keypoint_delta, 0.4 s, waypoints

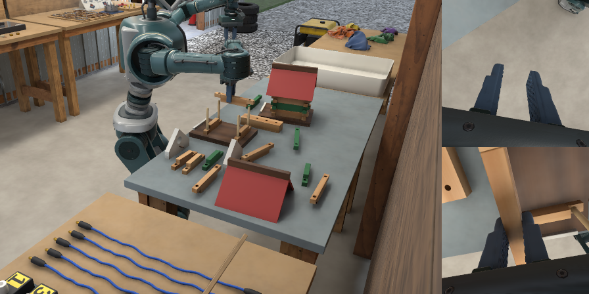R 60 588 1548, 0 100 1, -45 1 -90, 17. L 60 454 1985, 0 100 2, -94 0 -35, 28. Base. Camera 736, 2 47 89, 100 -4 0

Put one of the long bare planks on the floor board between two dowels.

R500507501493499484508499514 L500500500 B500500500
